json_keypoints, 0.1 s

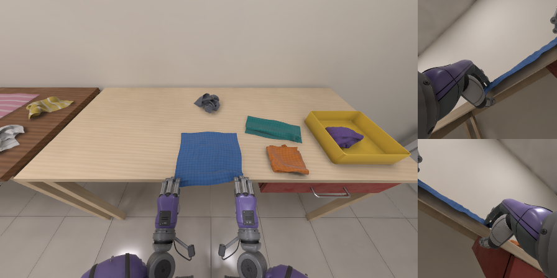R 389 -104 790, 91 0 -42, 42 0 91, 40, tips 15 20 124, 21 75 125, 4 75 125, -13 75 121. L 387 118 790, 90 1 -43, -43 0 -90, 32, tips 15 -23 125, 21 -71 126, 4 -71 126, -13 -71 122. Base. Head 0 48. Camera 172 0 1291, 67 0 -74, 0 -100 0
{"right": {"points": [280.5, -103.6, 840.7, 376.4, -103.8, 762.6, 401.8, -103.8, 816.8], "thumb": [14.8, 19.7, 124.2], "index": [21.0, 74.5, 125.4], "middle": [3.8, 74.6, 125.3], "ring": [-12.7, 74.9, 121.5]}, "left": {"points": [279.1, 116.9, 841.2, 376.1, 117.7, 766.0, 398.6, 117.6, 813.2], "thumb": [14.7, -23.4, 124.5], "index": [20.8, -70.7, 125.9], "middle": [3.8, -70.6, 125.8], "ring": [-12.7, -71.4, 121.7]}, "base": [0.0, 0.0, 0.000], "head": [0.002, 0.837]}

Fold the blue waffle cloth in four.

{"right": {"points": [286.9, -103.6, 838.9, 381.0, -103.8, 756.8, 410.3, -103.8, 819.9], "thumb": [14.8, 14.0, 124.2], "index": [21.0, 79.0, 125.4], "middle": [3.8, 79.1, 125.2], "ring": [-12.7, 79.9, 121.4]}, "left": {"points": [285.9, 116.9, 840.3, 379.5, 117.6, 757.5, 409.3, 117.6, 820.7], "thumb": [14.7, -14.4, 124.5], "index": [20.8, -78.4, 125.9], "middle": [3.8, -78.7, 125.8], "ring": [-12.7, -79.4, 121.7]}, "base": [0.1, -0.3, 0.000]}
